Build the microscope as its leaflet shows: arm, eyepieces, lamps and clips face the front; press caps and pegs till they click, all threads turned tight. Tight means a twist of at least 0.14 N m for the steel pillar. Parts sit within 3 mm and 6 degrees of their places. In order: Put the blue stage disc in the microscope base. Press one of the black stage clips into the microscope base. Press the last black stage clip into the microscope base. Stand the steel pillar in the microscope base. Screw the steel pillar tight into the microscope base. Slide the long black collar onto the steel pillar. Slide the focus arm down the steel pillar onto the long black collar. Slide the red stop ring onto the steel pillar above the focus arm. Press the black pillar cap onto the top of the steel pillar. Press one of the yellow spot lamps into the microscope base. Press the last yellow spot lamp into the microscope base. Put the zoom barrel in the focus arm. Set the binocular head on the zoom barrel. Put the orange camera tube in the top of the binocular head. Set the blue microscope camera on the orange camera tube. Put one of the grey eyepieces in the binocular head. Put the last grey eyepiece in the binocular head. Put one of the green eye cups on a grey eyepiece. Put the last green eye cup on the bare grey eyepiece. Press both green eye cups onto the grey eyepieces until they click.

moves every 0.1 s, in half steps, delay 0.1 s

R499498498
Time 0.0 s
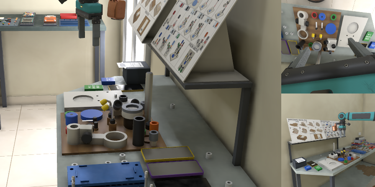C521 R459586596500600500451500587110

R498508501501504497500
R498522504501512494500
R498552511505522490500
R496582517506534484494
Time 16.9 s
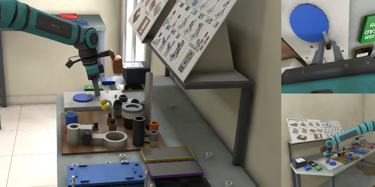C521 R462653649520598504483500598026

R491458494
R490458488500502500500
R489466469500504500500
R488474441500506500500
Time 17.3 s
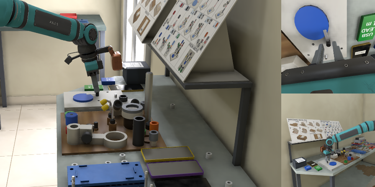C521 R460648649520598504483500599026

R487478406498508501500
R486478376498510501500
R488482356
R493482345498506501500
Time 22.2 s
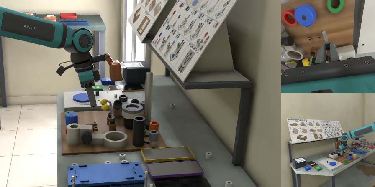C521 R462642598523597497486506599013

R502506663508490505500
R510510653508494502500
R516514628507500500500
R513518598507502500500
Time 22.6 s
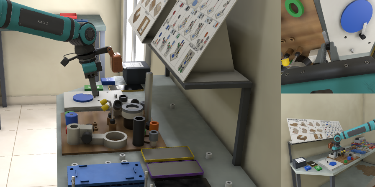C521 R462643624521598501481503598013

R510522560
R505524530
R502520511
R501514502
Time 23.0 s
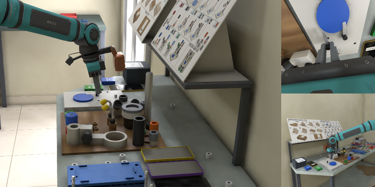C521 R464647637520598503482501598013

hold
hold
hold
hold
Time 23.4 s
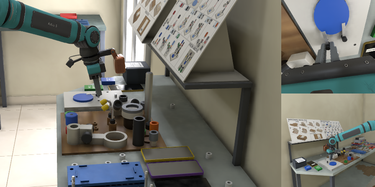C521 R464649637520598504482500598013

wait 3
R498496497
hold
hold
R500506496503500501500
R500512493
R500518493
R501518494
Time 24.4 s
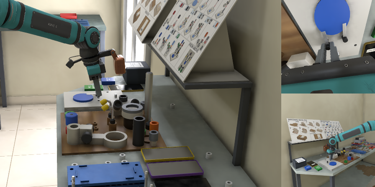C521 R464650637520598504482499598013

R501520497
R501522497
R501528497
R502526499
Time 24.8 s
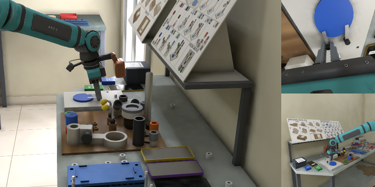C521 R464653637520598505482499598013

hold
R502522499
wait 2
R501508497
R498494497
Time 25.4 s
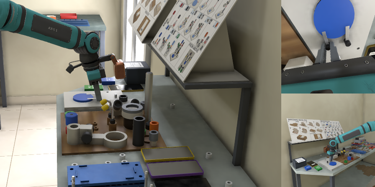C521 R464654637521598505482499598013

R498492497
hold
hold
hold
R498492497500502500513
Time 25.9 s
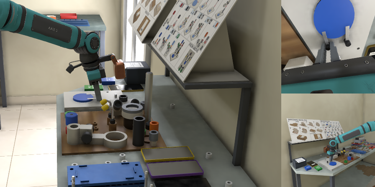C521 R464654637520598505482499598013

hold
R498494497
hold
R498488497
R493470497
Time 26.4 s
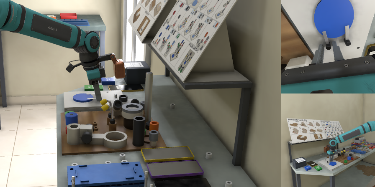C521 R464653637520598504483499598026

R491456494500498500500
R494452490500494500500
R505448475502484499500
R522438457503472498500
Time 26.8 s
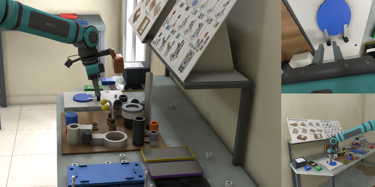C521 R463647636520598505481499598026

R538426433507460496504
R552418414509454492500
R564416399508454483505
R574420393505458475500
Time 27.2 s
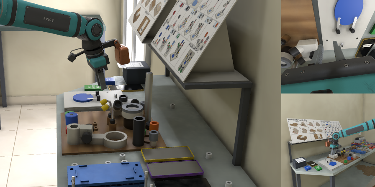C521 R469636625521597513460497592035

R582424390507464467500
R586426390513472461500
R589428390521478455500
R591424394532482453500
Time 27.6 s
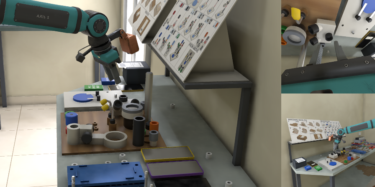C521 R483624608534591524442501582035

R588428400536486453500
R583434411538490456500
R571444426534494461500
R557458444528496470500
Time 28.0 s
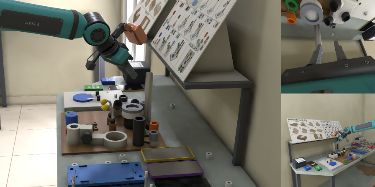C521 R497613593552573544436500576035

R542476466519498478500
R530494488
R520506501
hold
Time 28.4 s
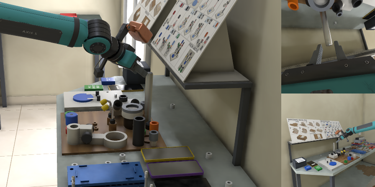C521 R504609587559562552434499576035

hold
hold
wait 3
R497498502
hold
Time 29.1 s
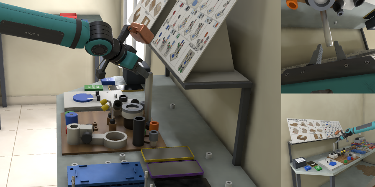C521 R505610588559562552435499576035

hold
hold
hold
R513510513500502500500
R529522527499502498500
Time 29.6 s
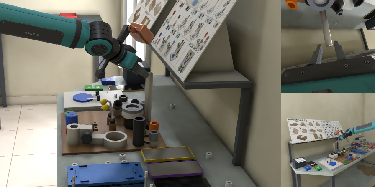C521 R505610588559562552435499576035

R539534534
R535534532
R523522521
hold
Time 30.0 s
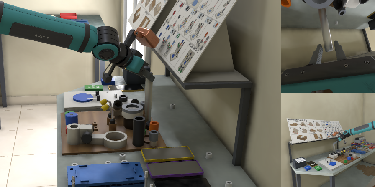C521 R511616593560562551435500576035

R502502503
R498498501502500499480
hold
hold
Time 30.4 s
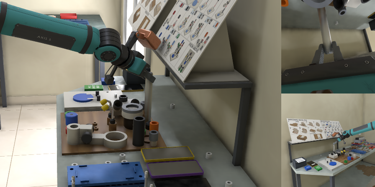C521 R512616594560561551435500576024

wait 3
R500476500
R498454501
R492438510501488494500
R482432524503474491500
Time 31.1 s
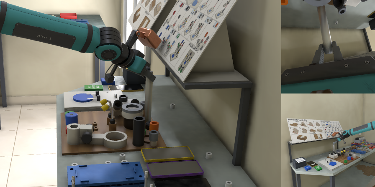C521 R512614595560561551435500576024

R470430543507452486500
R460426559511432484500
R442426573510410486500
R427434578507394493500
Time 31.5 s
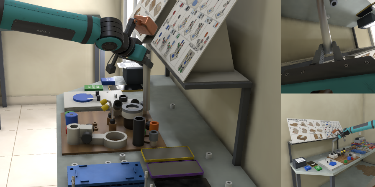C521 R508604600551557565421502561024

R421446570500384500500
R422460553492384505500
R436474534487400506500
R452486521486422504500
